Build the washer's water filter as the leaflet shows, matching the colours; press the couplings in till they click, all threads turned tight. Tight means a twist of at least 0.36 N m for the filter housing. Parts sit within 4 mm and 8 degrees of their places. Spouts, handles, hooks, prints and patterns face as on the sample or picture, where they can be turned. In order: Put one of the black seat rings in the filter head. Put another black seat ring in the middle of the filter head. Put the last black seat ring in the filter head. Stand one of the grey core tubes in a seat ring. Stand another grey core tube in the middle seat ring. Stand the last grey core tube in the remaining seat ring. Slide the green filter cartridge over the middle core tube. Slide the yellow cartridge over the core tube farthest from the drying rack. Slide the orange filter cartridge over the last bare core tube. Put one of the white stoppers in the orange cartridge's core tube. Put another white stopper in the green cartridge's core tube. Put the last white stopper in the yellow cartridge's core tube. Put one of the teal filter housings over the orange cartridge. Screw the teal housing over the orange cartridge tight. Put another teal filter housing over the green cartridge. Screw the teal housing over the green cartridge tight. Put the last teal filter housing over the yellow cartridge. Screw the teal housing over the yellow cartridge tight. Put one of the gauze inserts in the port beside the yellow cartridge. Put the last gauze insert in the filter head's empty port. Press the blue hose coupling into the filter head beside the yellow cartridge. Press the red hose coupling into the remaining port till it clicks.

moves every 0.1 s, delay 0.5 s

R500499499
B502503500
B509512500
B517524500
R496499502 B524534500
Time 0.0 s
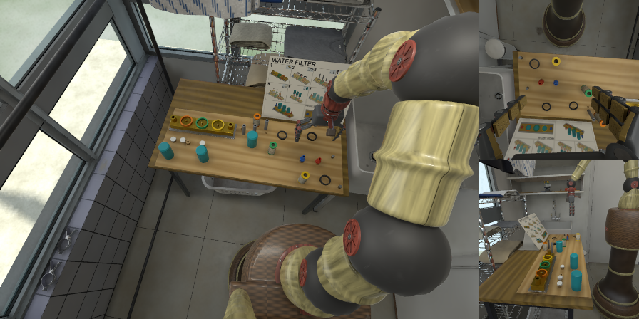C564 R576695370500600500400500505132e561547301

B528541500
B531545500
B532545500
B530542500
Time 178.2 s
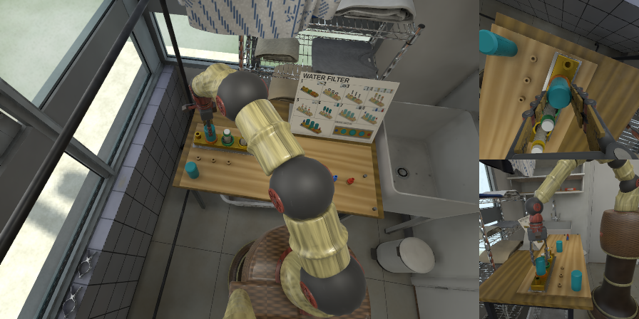C564 R465730406500600500486500599051e504595332

R501498499500504500490
R501498499500521500500
R501498499500536500500
R501498499500528500500
hold
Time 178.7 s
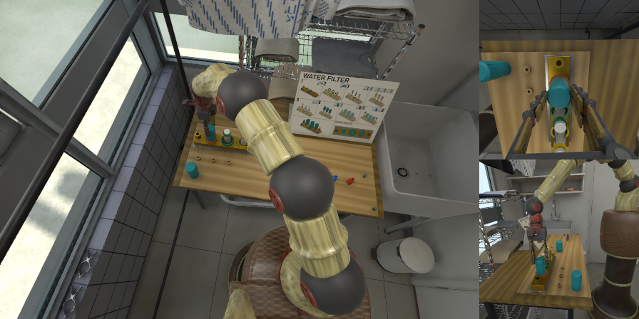C564 R465731406500600500512500599051e504595332

hold
hold
hold
hold
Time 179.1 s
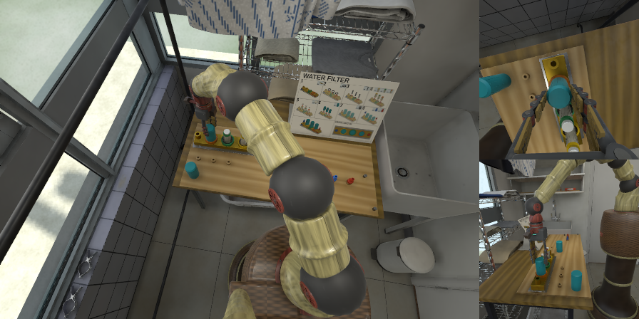C564 R465731406500600500540500591051e504595332

R501498499500521500500
R501498499500539500500
R501498499500529500500
R501498499500513500500
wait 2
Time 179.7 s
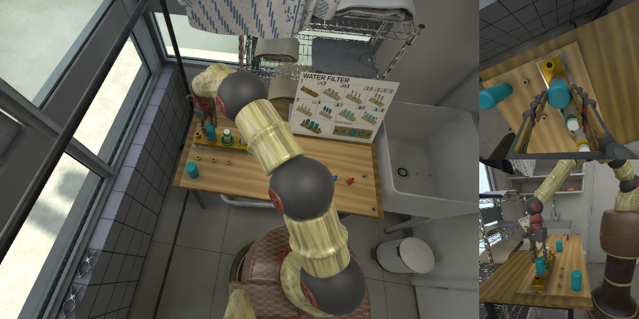C564 R465731406500600500549500587051e504595332

hold
hold
R502498498501502500510
R502498498501500500500
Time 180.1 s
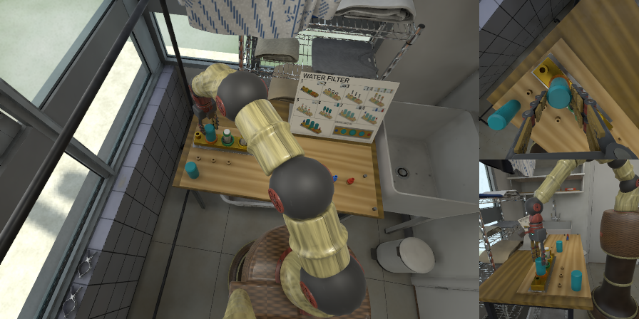C564 R465731406500600500576500565051e504596332

R502498498500500500500
hold
hold
hold
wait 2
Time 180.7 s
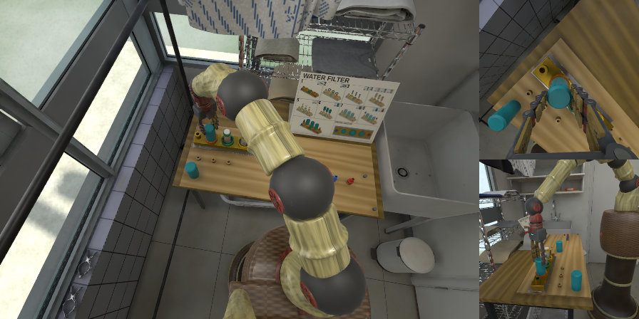C564 R465731406500600500576500565051e504595332

hold
R501492499
R501486499500500500506
R500478498
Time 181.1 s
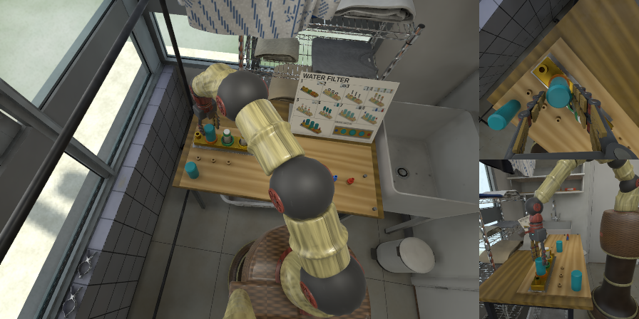C564 R465731406500600500576500565061e504595332

R500475494500499500500
R496477487500494500500
R493483479500488500500
R491490475500484500500
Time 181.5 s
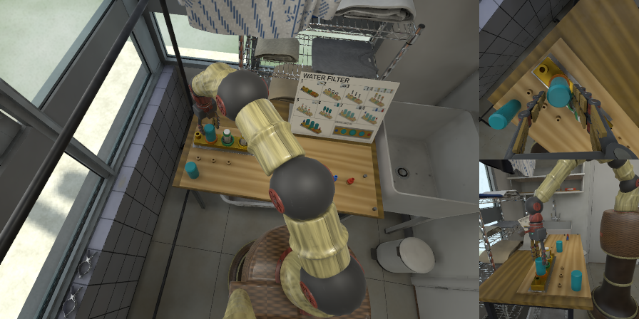C564 R465729406500600500576500565061e504595332

R490495474500482500500
R490498474499482500500
R490499475499482500500
R491501475500482500500
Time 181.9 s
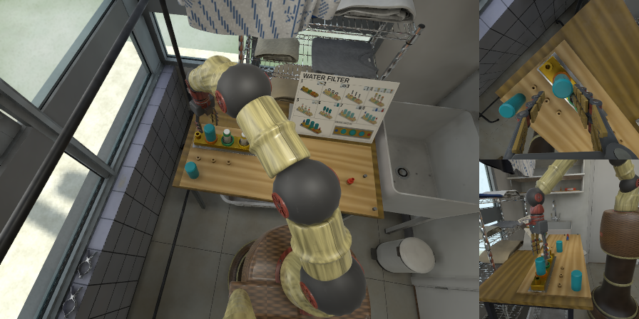C564 R463720402500600501572500569067e504588328

R491501474500482500500
R490501474500482500500
R491502474500482500500
R491504474499482500500
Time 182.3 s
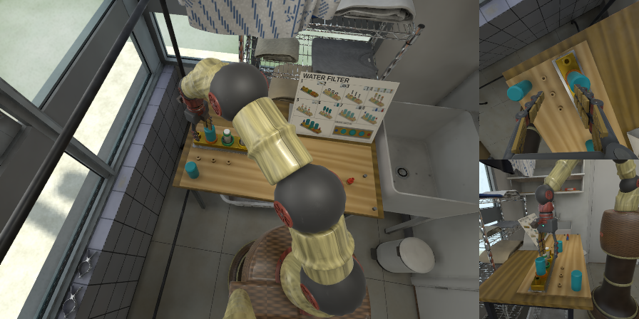C564 R459719392500600500551500586067e502582323

R490503476499482501500
R491505475499482500500
R491506475500483500500
R490508474500483500500
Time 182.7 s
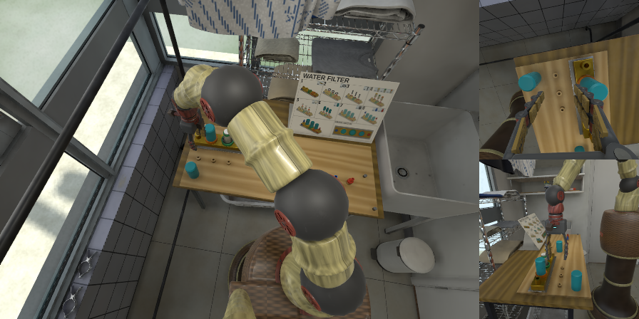C564 R454720381500600501525499597067e499579318

R491510476500483500500
R493514480500487501500
R496516484500492501500
R498513491500496500500
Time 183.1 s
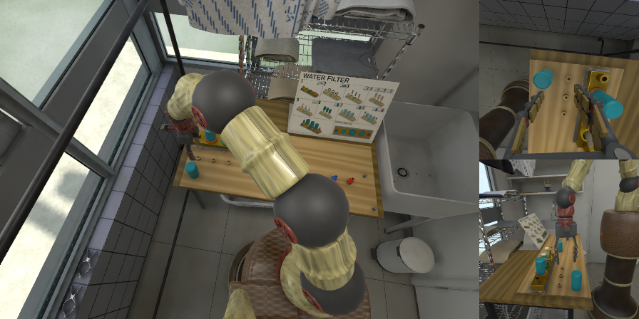C564 R449723370500600500498500600067e496578313

R500508497
hold
hold
hold
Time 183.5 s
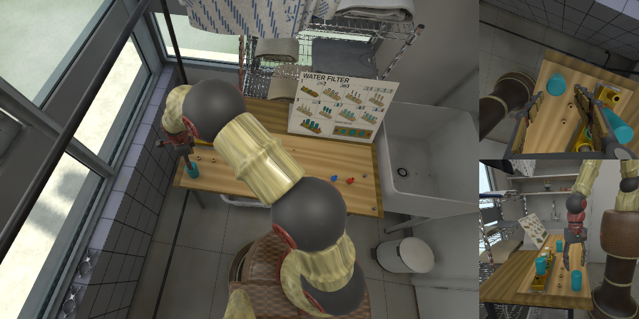C564 R446729361500600501476499597067e492579310

R501498498
hold
hold
R501503499
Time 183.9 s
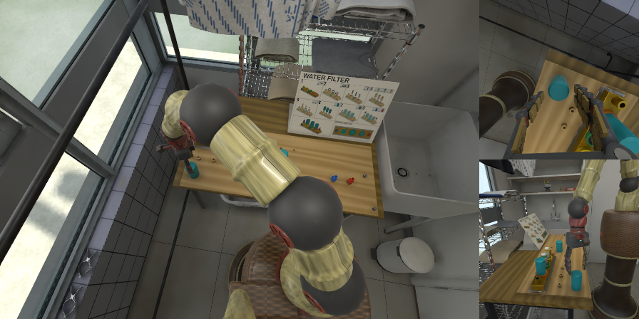C564 R445733360500600500474500597067e490582310

R501507498
R501512498
R500514498
R501512498
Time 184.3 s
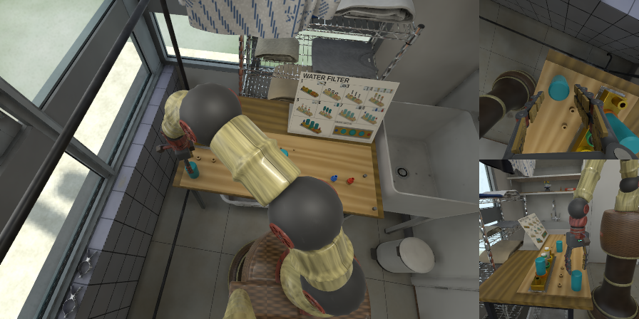C564 R445733360500600500474500597067e490582310

R501508499500500501460
R501503500500500501460
R502500499500500500460
R501499499
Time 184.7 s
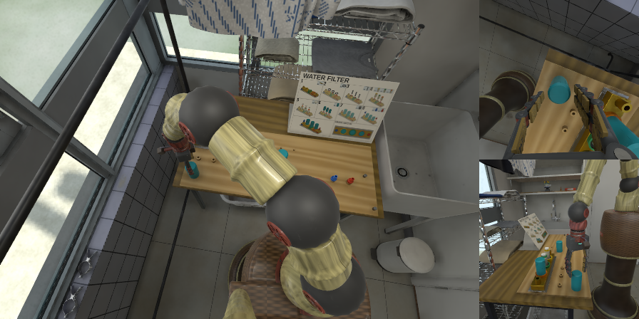C564 R445737360500600500474500597067e489584311

R501499498500500500460
R501498499500500500460
R501498499500500500490
R501498499500500500490
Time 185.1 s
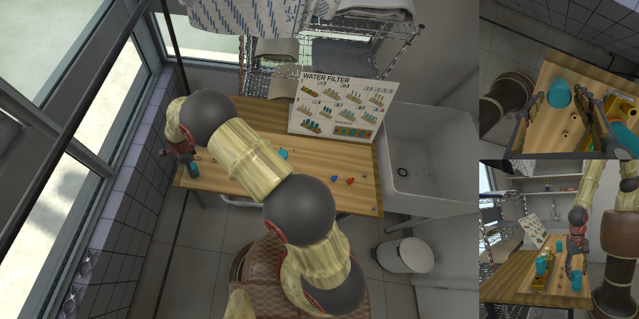C564 R445741360500600500474500597065e488588312

R501498499500500500490
hold
hold
hold
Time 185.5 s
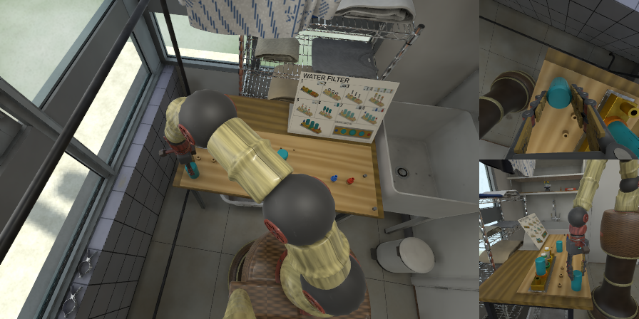C564 R445741360500600500474500597051e488588313

R501493499
R502486500
R505476504500498500500
R510468508500495500500
R517464516500489500500
R524464522500484500500
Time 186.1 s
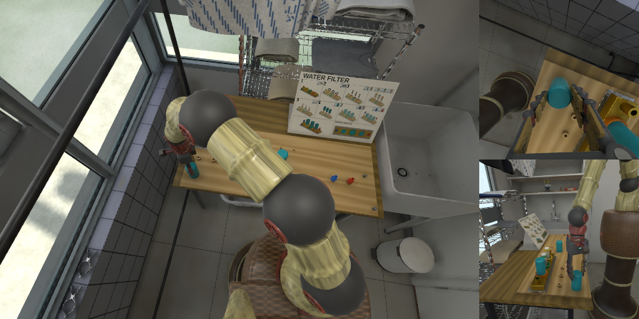C564 R445741360500600500474500597051e488588313

R527468527500483500500
R528471529500482500500
R529475528500482499500
R529477528501482499500
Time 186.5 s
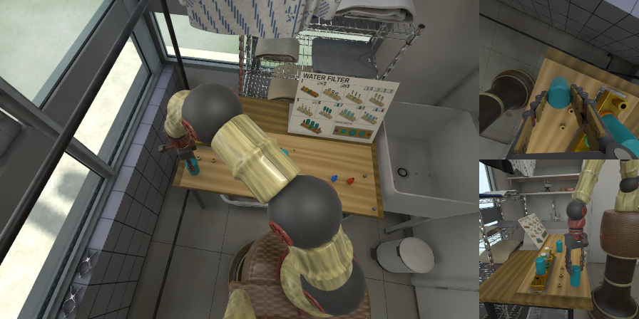C564 R447732362500600500471500596051e492582311

R528478528501482500500
R529478528500482500500
R530481529500482500500
R530483529501482500500
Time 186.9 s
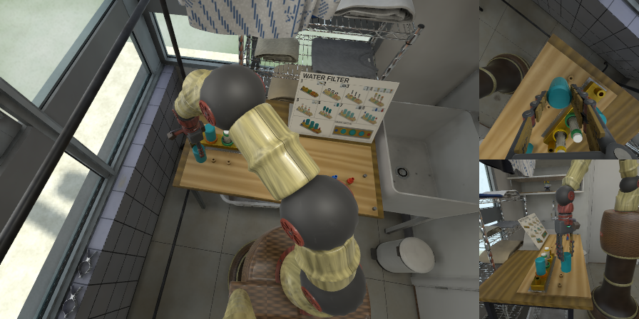C564 R458719373499600500447500585051e501574314

R529486528501483499500
R527489525501485499500
R521498519500490500500
R515505514500495500500
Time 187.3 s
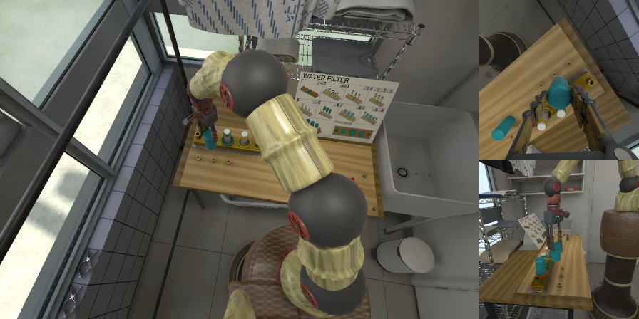C564 R470710386499600500426500567051e509570317

R508508506
R502506501501499500500
hold
R501499498
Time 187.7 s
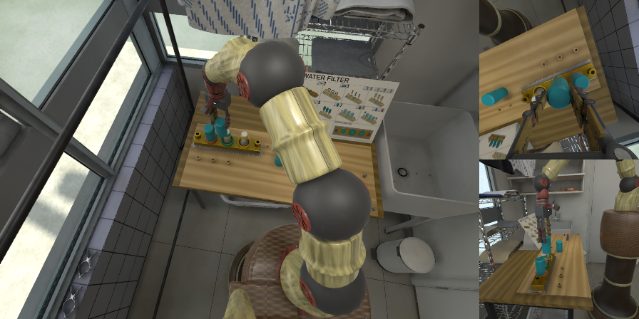C564 R482705398500600500411500546051e516570321

hold
hold
R501503499
R501509499
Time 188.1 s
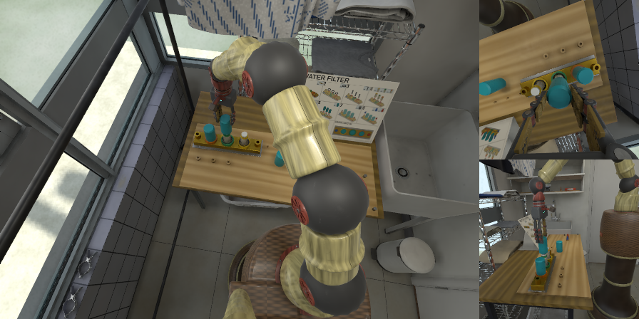C564 R486708402500600500409500542051e517574324

R502519498
R502526498
R502530498
R501528500
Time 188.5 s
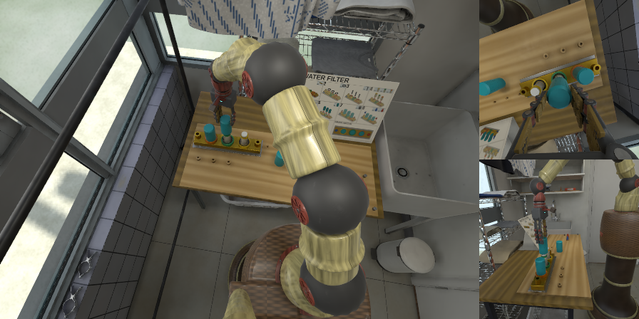C564 R486708402500600501409500542051e517574325

R501522499
R501515498
R501509498
R501506498501503500505
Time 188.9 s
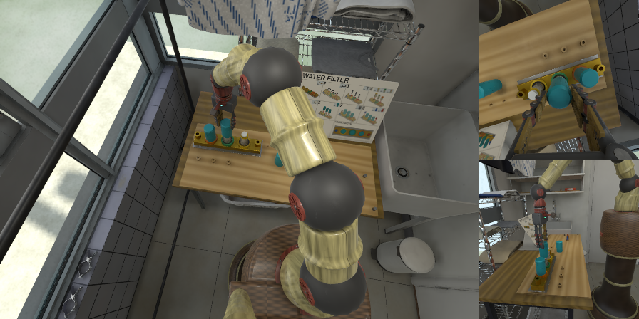C564 R486717402500600500409500542051e516579328

R501502499500520500500
R501500498500538500500
R501500498500545500500
R501500498500547500500
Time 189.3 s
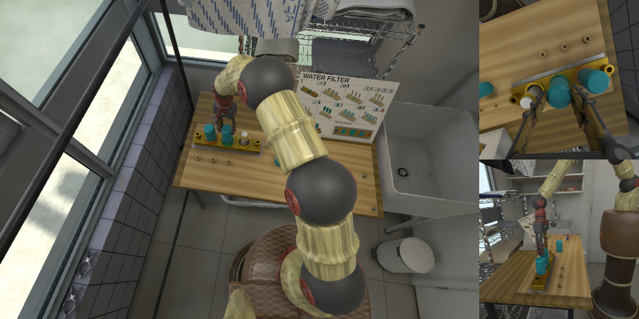C564 R486728402500600500409500542051e515586330

R501500498500547500500
R501499498500547501500
R501499498500547501500
R501499499500547500500
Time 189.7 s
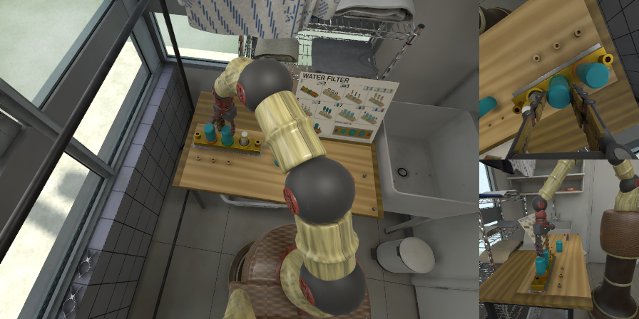C564 R486729403500600501425500566051e515587332

R501499498500547500500
R501499498500547500500
R501499499500547500500
R501500499500544500510
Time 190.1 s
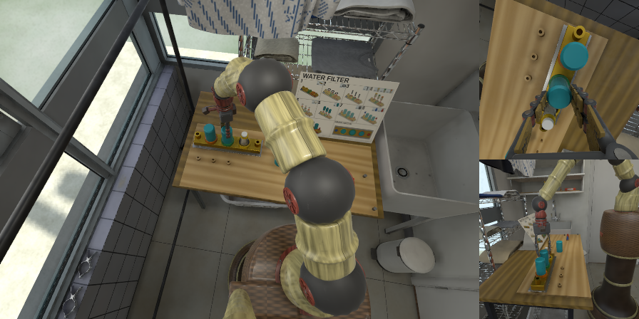C564 R486729403500600501486499599051e515587332

R501499499500527500500
R501499498500509500500
hold
R501499499
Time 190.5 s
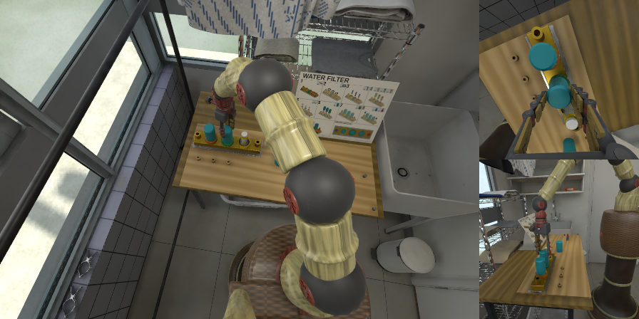C564 R486730403500600501554500584051e515587331

hold
hold
hold
hold
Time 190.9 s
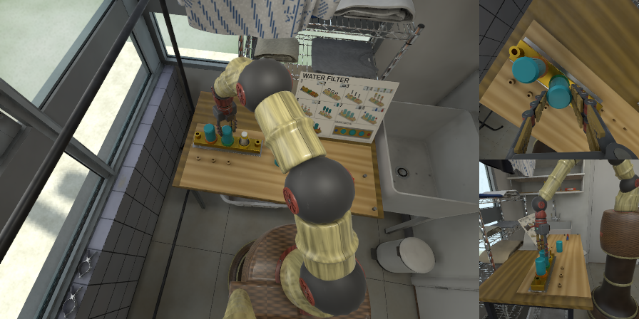C564 R486730403500600500584500554053e514587332

R501498499500478500500
R501498499500457500500
R501497499500449500500
R501497498500448500500
R501498498500448500500
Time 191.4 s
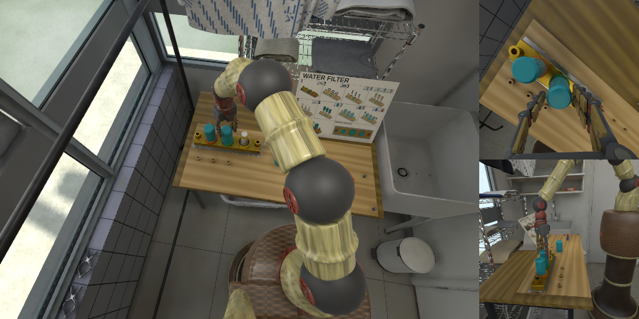C564 R486730402500600500584500555061e514587332

R501498499500448500500
R501498499500448500500
R501498499500448501500
R501498499500449500500
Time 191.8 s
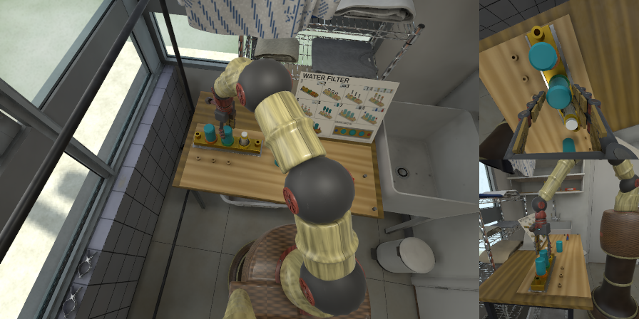C564 R486730402500600500537500593061e514587331

R502497499500449500500
R501498499500448500500
R501498499500448500500
R501498499500448500500
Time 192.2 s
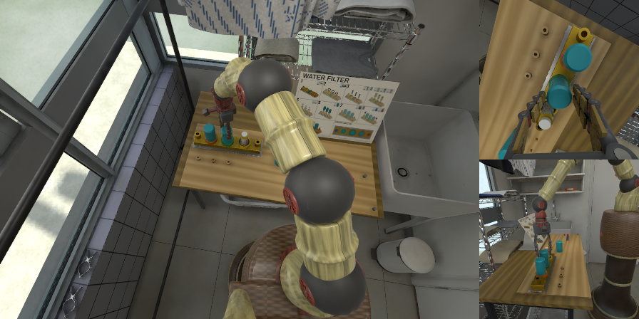C564 R486730402500600501460499592061e514587331

R501498499500448500500
R501498499500449500500
R501498499500449500500
R501497499500448500500
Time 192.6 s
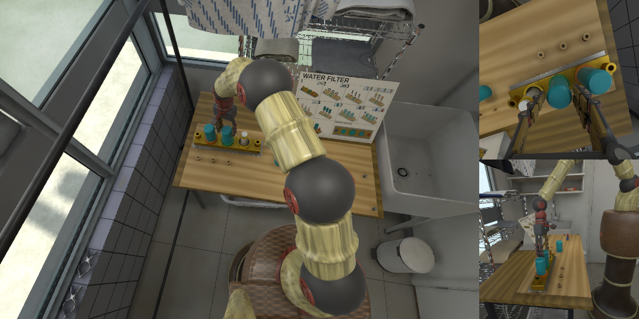C564 R486730402500600501407500536061e515587331

R501498498500448500500
R501498498501448500500
R501498499501448500500
R501497499500449500500
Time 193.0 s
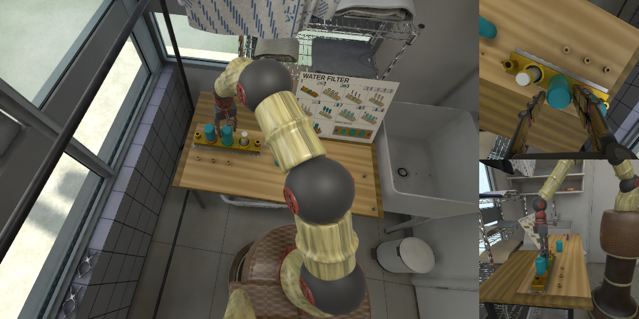C564 R486730403500600500408500460061e515587331

R501498499500449500500
R501498499500448500500
R501498499500448500500
R501498499500448500500
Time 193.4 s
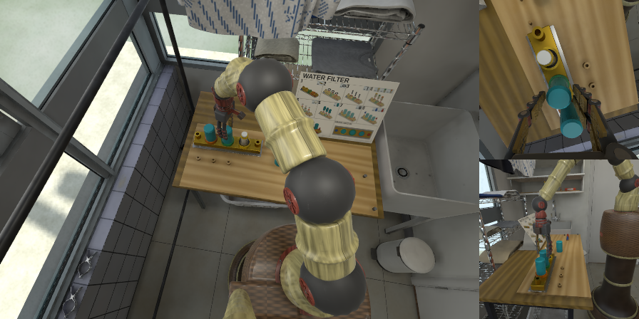C564 R486730402500600501464501407061e515587331

R501498498500448500500
R501498499500449500500
R501498499500449500484
R501498499500448500500
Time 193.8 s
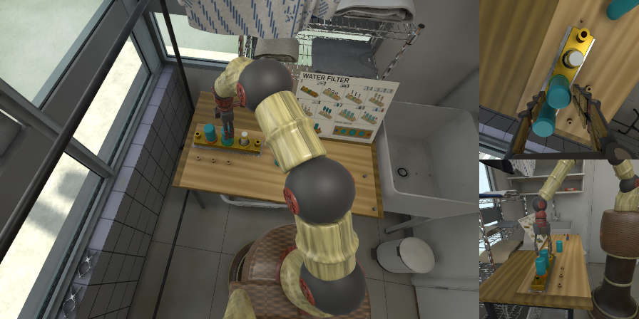C564 R486729402500600500541500409061e515587331

R501498499500452501500
R501498499500470501500
R501498498501493500500
R501498498500520500500
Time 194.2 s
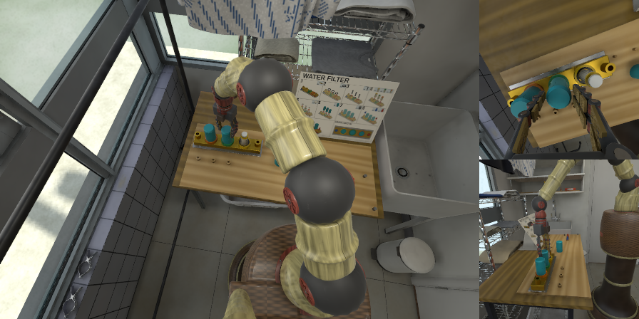C564 R486729403500600500593500464061e515587331

R501498498500542500500
R501498498500551500500
R501498498500552500500
R501498498500552500500
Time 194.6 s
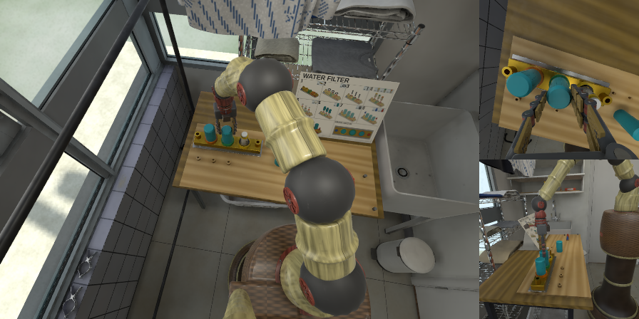C564 R486729403500600500598500519052e515587331

R501498498500552500500
R501498498500552501500
R501498498500552501500
R501498498500552501500
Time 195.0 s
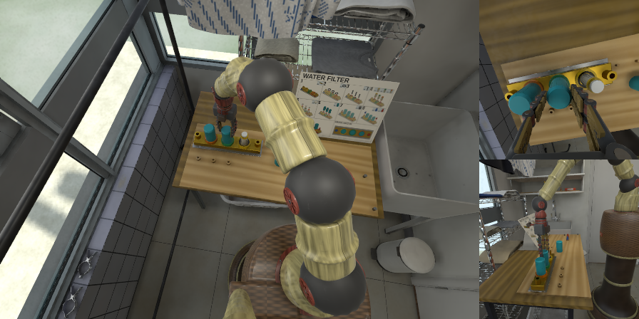C564 R486730402500600501591501459051e515587331

R501498498500551501500
R501498498500551501500
R500498499500552501500
R500498499500552501500
